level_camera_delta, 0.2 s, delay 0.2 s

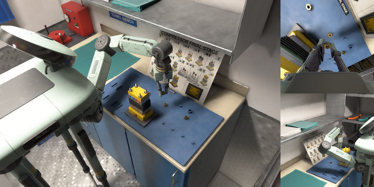R 52 775 796, 1 100 1, 99 -1 10, 18. Base. Camera 912, -6 70 71, 100 9 0

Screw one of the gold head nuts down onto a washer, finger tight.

R461419460500505501491 B500500500
